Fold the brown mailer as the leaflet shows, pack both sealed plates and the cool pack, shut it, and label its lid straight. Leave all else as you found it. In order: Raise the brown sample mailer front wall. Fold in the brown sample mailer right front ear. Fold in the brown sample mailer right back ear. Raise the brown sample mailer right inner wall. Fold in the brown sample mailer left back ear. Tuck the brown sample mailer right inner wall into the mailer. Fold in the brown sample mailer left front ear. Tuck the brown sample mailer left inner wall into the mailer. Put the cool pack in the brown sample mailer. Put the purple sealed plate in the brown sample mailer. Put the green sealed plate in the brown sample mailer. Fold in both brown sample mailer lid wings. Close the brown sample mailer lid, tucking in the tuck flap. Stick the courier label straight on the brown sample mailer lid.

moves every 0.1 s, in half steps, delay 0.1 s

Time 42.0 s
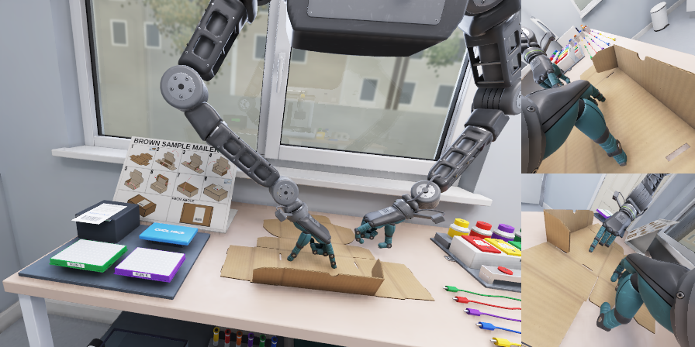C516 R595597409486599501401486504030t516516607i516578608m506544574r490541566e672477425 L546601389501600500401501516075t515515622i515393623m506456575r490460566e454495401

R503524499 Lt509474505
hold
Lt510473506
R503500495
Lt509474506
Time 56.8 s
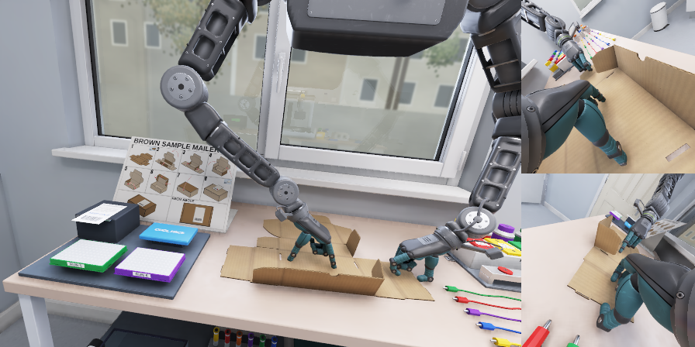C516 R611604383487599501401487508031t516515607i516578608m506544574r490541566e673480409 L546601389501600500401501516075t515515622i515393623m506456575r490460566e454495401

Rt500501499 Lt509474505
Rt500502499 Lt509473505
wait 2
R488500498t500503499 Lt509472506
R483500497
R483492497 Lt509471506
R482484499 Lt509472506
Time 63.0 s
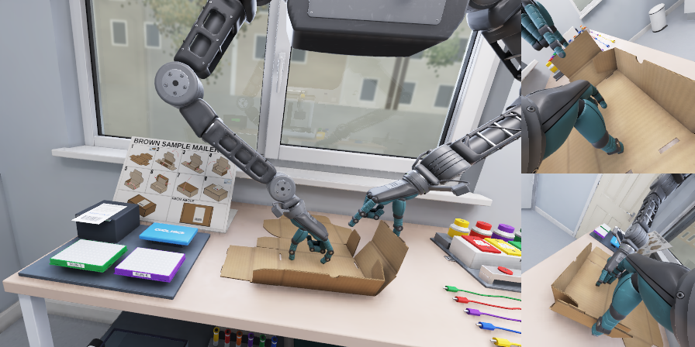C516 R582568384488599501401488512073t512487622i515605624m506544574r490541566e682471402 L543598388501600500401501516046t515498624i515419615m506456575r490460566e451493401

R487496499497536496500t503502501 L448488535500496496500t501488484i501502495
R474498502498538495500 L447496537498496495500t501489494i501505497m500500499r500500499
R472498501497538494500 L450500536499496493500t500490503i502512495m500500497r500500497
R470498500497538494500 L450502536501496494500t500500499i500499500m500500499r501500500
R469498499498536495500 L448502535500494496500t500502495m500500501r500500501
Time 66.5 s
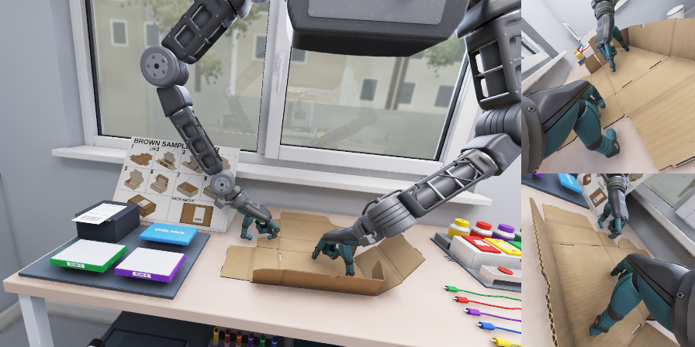C516 R558601384500600500439500579072t515487623i515606624m506544574r490541566e644498383 L508603413514599499401514505030t516484607i516422608m506456574r490460566e434481422

R502518501
Rt501502501
hold
hold
Rt503503501i503500500
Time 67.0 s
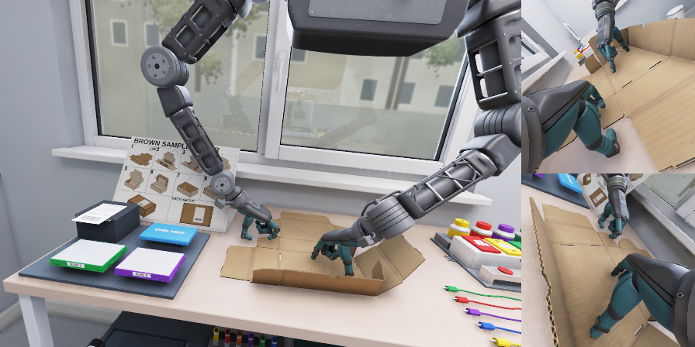C516 R558601384500600500439500580074t513486622i513606623m506544574r490541566e643498383 L508603413514599499401514505030t516484607i516422608m506456574r490460566e434481422

R506518501t503504501
R506522501i504500500
Rt504505502i504499501
R504522500t504505502
Rt504506502
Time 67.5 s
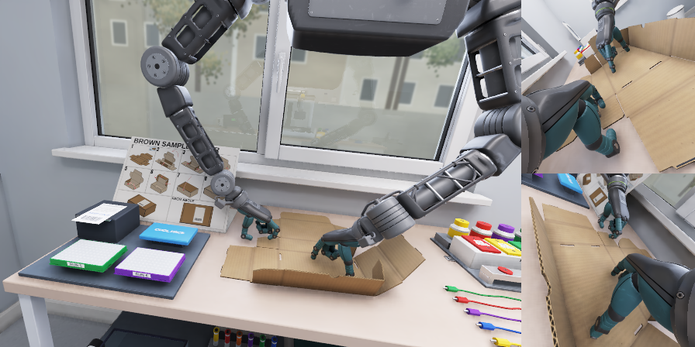C516 R558601384500600500439500580074t514486622i514606623m506544574r490541566e644498383 L508603413514599499401514505030t516484607i516422608m506456574r490460566e434481422

Ri504497501
Ri504496502
Rt505506502i505494502
Rt505507502i505493503
Ri505491503
Rt505507501i505490503
Rt504506501i504489503
Rt504506501i504488503
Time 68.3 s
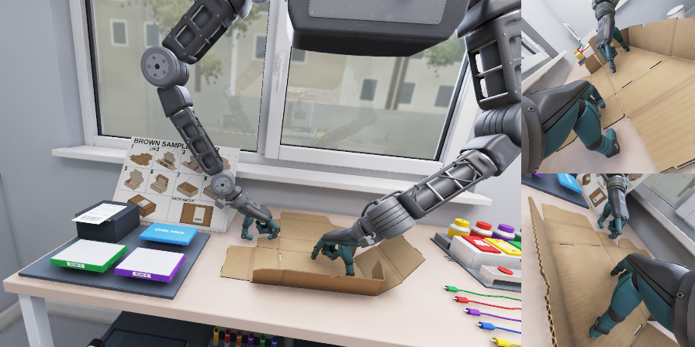C516 R558601385500600500440500580074t515486622i515606623m506544574r490541566e644498383 L509603413514599499401514505030t516484607i516422608m506456574r490460566e434481422

Rt505506501i504486504 L498502499
Rt505506502i504485504 L500502500
L502502501
L500502500
L501502498
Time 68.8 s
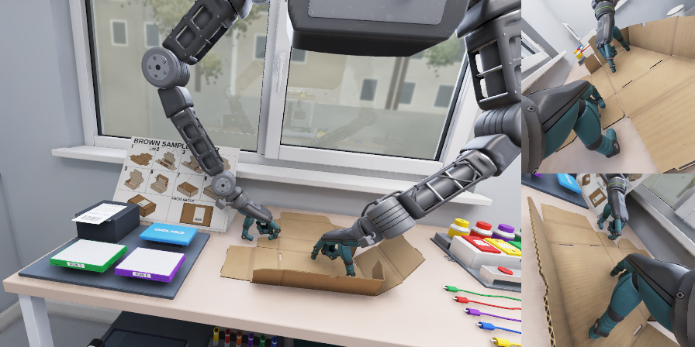C516 R558601385499600501439499580075t515484621i515604624m506544574r490541566e644498383 L509603413514599500401514505030t516484607i516422608m506456574r490460566e434481422

Rt504508502 L501502498
L500504500
L501504498
L505502498
L510502499
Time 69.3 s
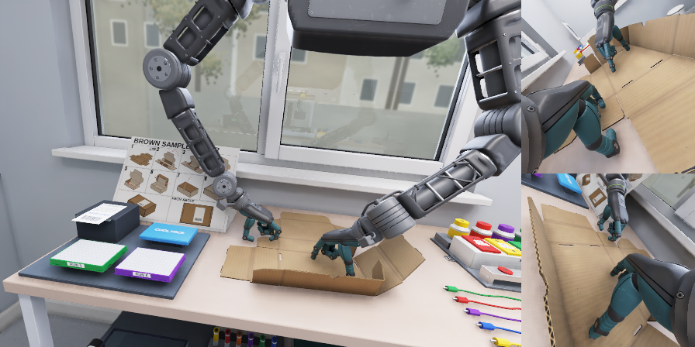C516 R558601385499600501439499580075t515485622i515605624m506544574r490541566e644498383 L510604413514599500401514505030t516484607i516422608m506456574r490460566e435482422

L512502500
L512502500
Rt503507502 L513502498
L513502498
L515502497
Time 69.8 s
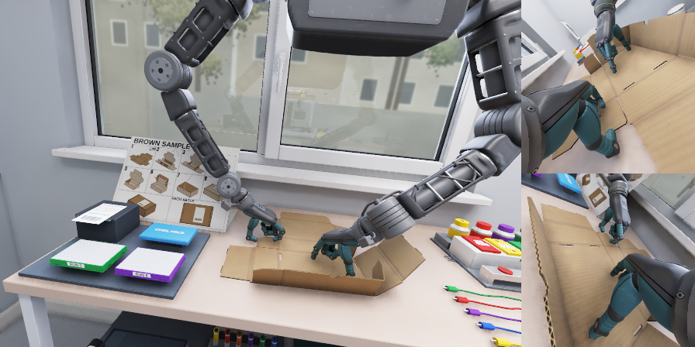C516 R558601385499600501440499580075t515484621i515605624m506544574r490541566e644498383 L513604413513599500401513505030t516485607i516422608m506456574r490460566e436483421

L517502498
Rt504508502 L515500497
hold
Lt500497499
Lt500496499
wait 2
Lt500495499
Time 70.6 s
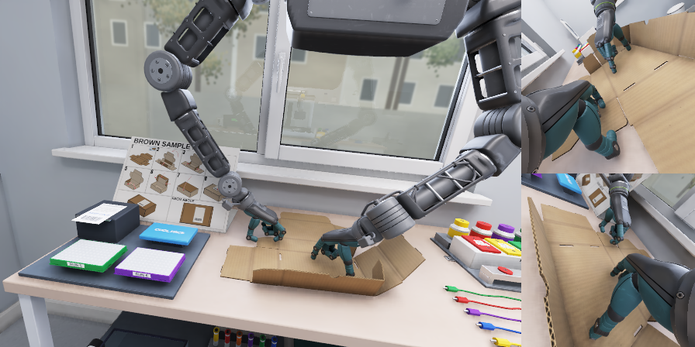C516 R558601385499600501440499580075t515484621i515604624m506544574r490541566e644498383 L513604413512599500401512505031t516486607i516422608m506456574r490460566e436484421

hold
Lt500495498
L514500499
L514500499t500494498
L514498499
L514490499
Ri505487504 L517478498
L519468499
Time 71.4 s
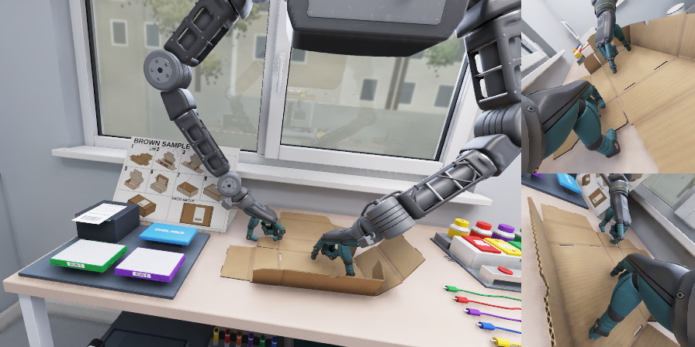C516 R558601385499600501440499580075t515484621i515604624m506544574r490541566e644498383 L513603413512599500401512505030t517484608i516422608m506456574r490460566e436483421

L524462498
Rt504507501 L533456498t499495497
L543454497
L552458497
L554468498
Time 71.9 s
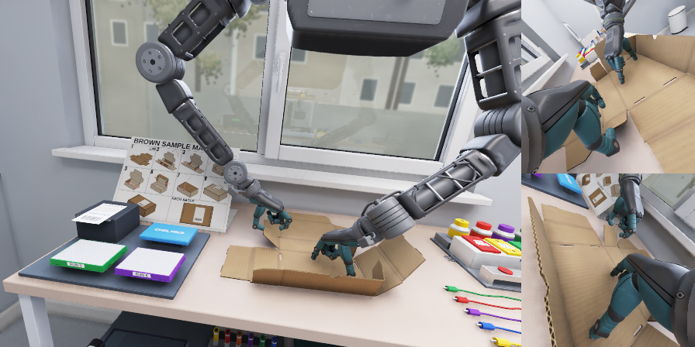C516 R558601385499600501440499580074t515485621i515604624m506544574r490541566e644498383 L518592413513599499401513505028t516482606i516422608m506456574r490460566e432479420

Rt504507502 L559488501t499499499
Rt504507502 L560504504499498497500t499501500
L559508510t500502501
Rt503508502 L556510511t500503501
R504524497 L557518509t500503501
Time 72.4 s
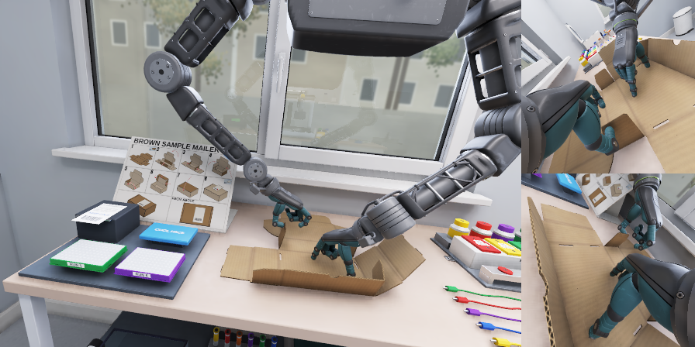C516 R558601385499600501440499580074t516485621i516604624m506544574r490541566e644498383 L534591414514599499401514504027t516481606i516422608m506456574r490460566e437484419

L553526504
L543534501t500502500
L531536499
L516522500
hold
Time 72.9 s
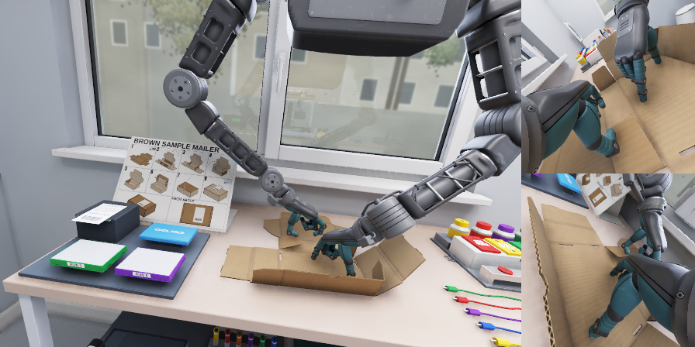C516 R558601385499600500440499580074t516485621i516605624m506544574r490541566e644498383 L546599415514599499401514504030t516484607i516422608m506456574r490460566e448493420

Ri503487503
L497500498
Lt500501500
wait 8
Rt502507502i502487504
hold
hold
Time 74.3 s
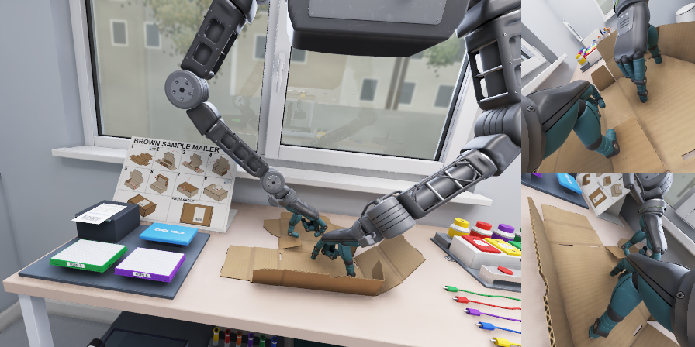C516 R558601385499600500440499580074t516485621i516605624m506544574r490541566e644498383 L546599415514599499401514504030t516484607i516422608m506456574r490460566e449493420

hold
Ri503489503
L496500500t500497499i500505500
Ri503490503 L489492499t501495499
Rt503507501 L482482499500502500500i501505500
L475478500t501496500i501505500
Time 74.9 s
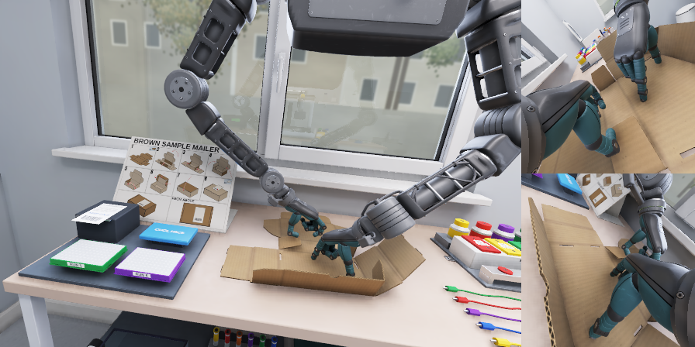C516 R558601385499600500439499580074t515485621i515604624m506544574r490541566e644498383 L545598415514599499401514504026t516482606i516425608m506456574r490460566e448493420

Ri503490502 L471476502t501497500i501505500
L465478501i500505500
L464482503t500498500i500505500
L466490504497500501500t500497500i500505500
Ri504488504 L473494503495498502500t500496500i501505500
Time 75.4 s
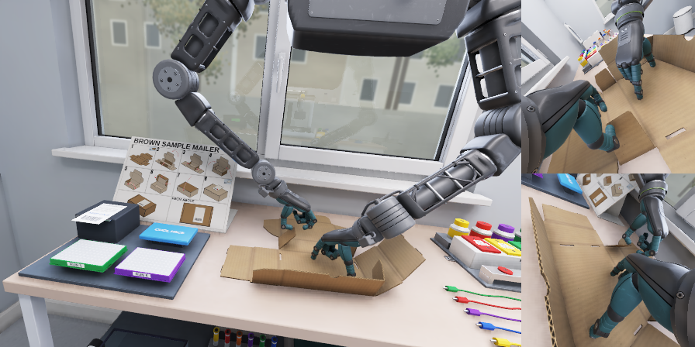C516 R558601385500600500439500580074t515486621i515605623m506544574r490541566e644498383 L537592415514599499401514505018t517477606i517433608m506456574r490460566e441487421

Ri504486504 L477498503493498501500t500496500i500505500
Rt504506502 L480500503491498500500t501496500i501505500
L481502505491498500500t501496500i501505500
L482502504493498501500t501496500i501505500
L482504504493500501500t500496500i500505500
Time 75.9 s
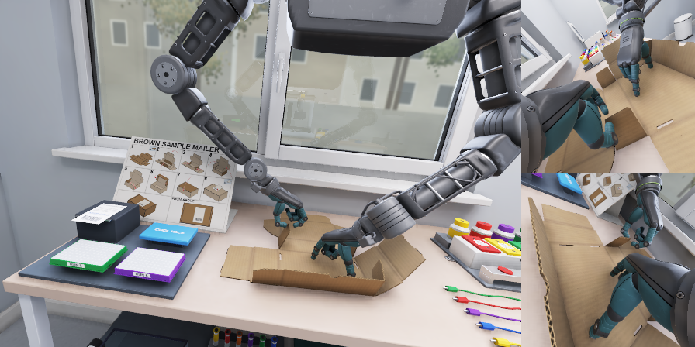C516 R558601385499600501439499580074t515485621i515604624m506544574r490541566e644498383 L532591416514599493401514502009t518472606i518440608m506457574r490460566e438484427

Rt503508502 L483504502493500501500t500496500i500505500
L482502504491498500500t499496500i500505500
L481502501491498500500t500496500i501505500
Rt503507501 L481502505493498501500t500496500
L483502502493498501500t500496500
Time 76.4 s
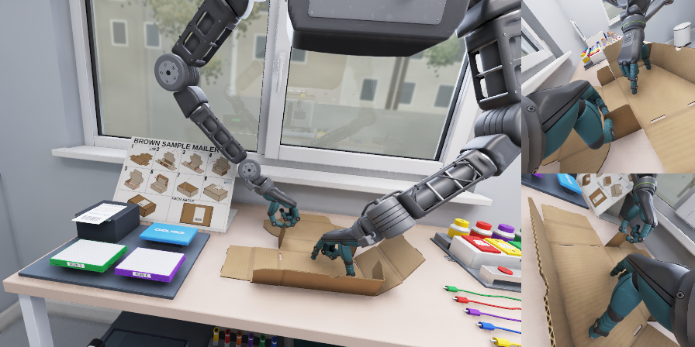C516 R558601385499600501439499580074t516485621i516604624m506544574r490541566e644498383 L527592416514598486401514500000t517466606i519447608m506457574r490460566e438482434

L487502502t500499499i500502499
Lt501493496i501508495m500500498r500500498
Lt502488492i503513490m500500497r500500497
Ri502486504 Lt502485491i503515489m500500497
Lt502483490i502515489m500500497r500500497
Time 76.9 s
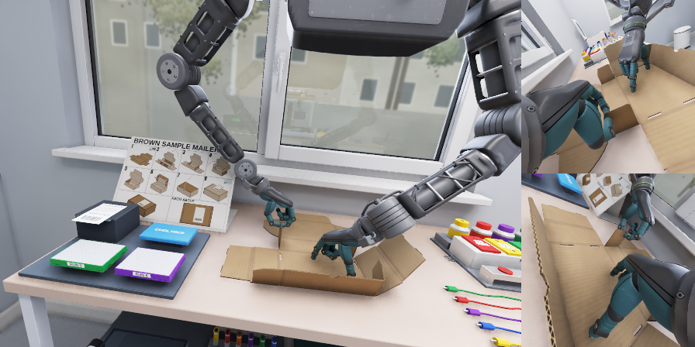C516 R558601385499600500439499580074t515485621i516605624m506544574r490541566e644498383 L525592417514598483401514498000t518464606i521450607m506456573r490460565e438480437

Lm500500497r500500497
Lm500500497
Rt504507502i503487503 L499498497m500500497r500500497
L500492488507496499500
L499484477514492499500m500500497r500499497
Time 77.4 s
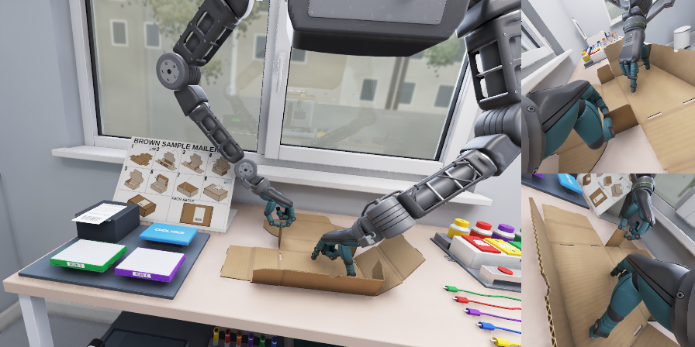C516 R558601385499600500439499579074t515485621i515605624m506544574r490541566e644498383 L525592417514598483401514498000t517464606i520450608m506456568r490460560e438480437

L492482468518490501500
L490486469520492502500m500500497r500499498
L489490466521492503500
Rt503508502 L490492465521492503500
L488494456526494503500i504516487m500499499r500499499
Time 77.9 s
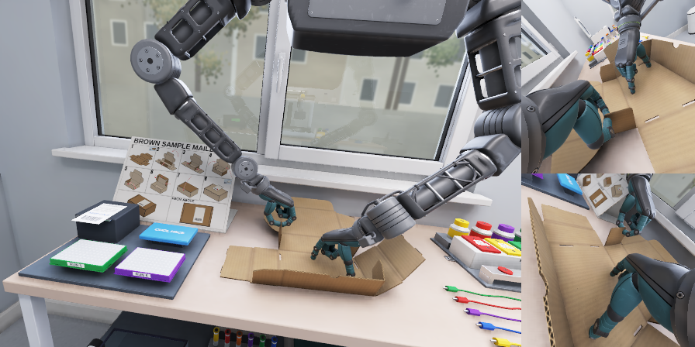C516 R558601385499600501439499579074t515485621i516604624m506544574r490541566e644498383 L525589411515599500401515493000t516463606i519450608m507456564r490459557e432479408

L489498450532498504500
L489504441534496505500
Ri500488503 L489514437534492505500
Ri499488503 L490524435528486507500
L494534442518480508500
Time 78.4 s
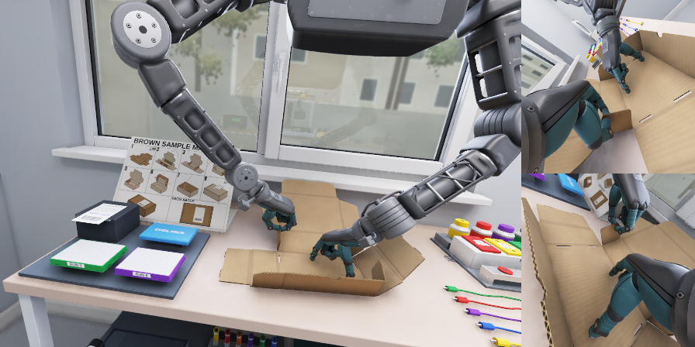C516 R557601384498600500439499579073t516485621i518603624m506544574r490541566e644498383 L524587402513595529402516492000t514463605i519449608m507455563r490458556e442473372

L499534456510472506500
Rt503506501i498488502 L506530473505466503500
L513524489499462502500e588502457
L517518498497460501500e582502468
Rt503505501 L518516505496460500500t507484491r500499500
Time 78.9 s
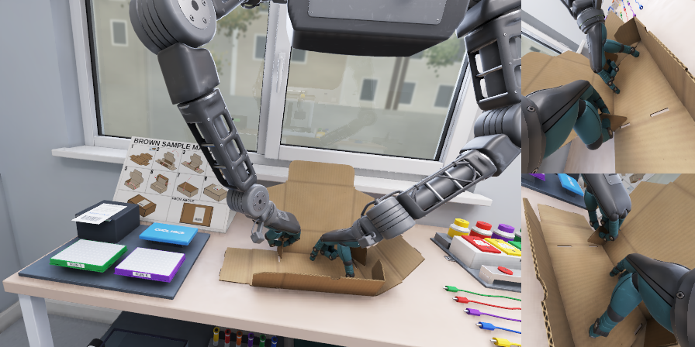C516 R557601384499600500439499579072t516486621i516604624m506544574r490541566e644498383 L526593392501592539406514468000t514463606i519449608m507455562r490458556e466470352

Ri499487503 L517518507496460500500
L512516507497468498500
hold
Ri498487503
hold
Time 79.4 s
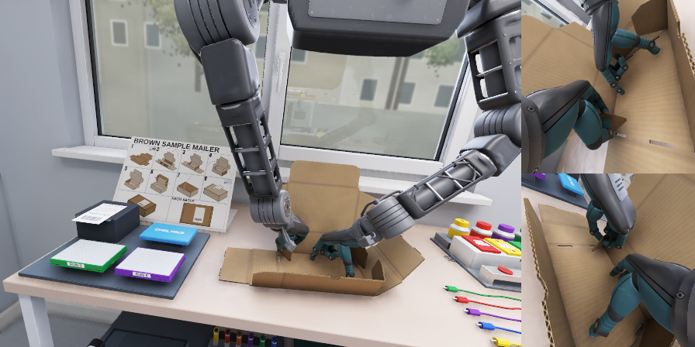C516 R557601384499600500438499579072t515487621i516604624m506544574r490541566e643498383 L531594393491593536419514443000t514463606i519450608m507454561r490457556e483469346

hold
Lt508483490m500501502
hold
L497514505
hold
L496514507
hold
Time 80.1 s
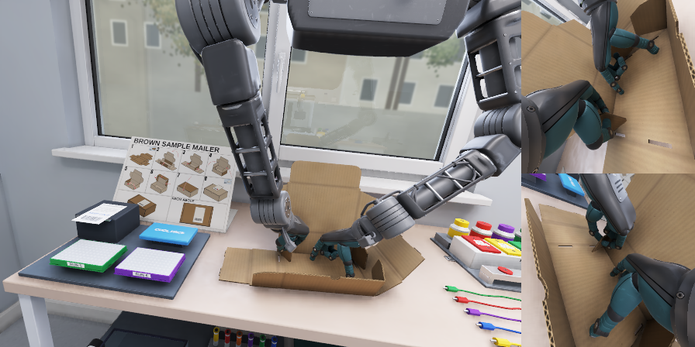C516 R557601384499600500438500579072t515487621i515604624m506544574r490541566e644498383 L531594393491593536419514444000t515464606i519450608m507454560r490457556e483469347

L493514508t505483489
hold
hold
L495514509
hold
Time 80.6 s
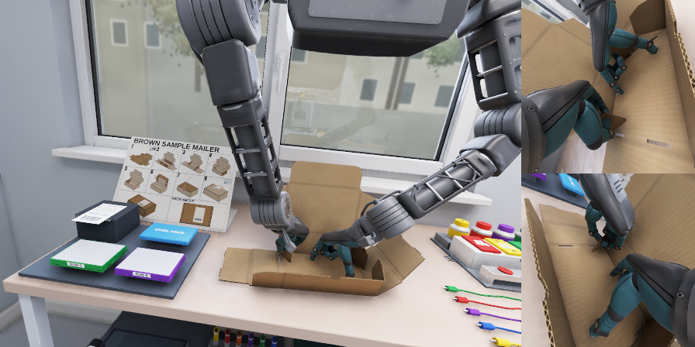C516 R557601384499600500438500579072t515487622i515604624m506544574r490541566e644498383 L531595393491593536419514444000t515464606i519450608m507454560r490457556e483469347

L494516510
hold
hold
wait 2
L494516510
R503490504501502498500
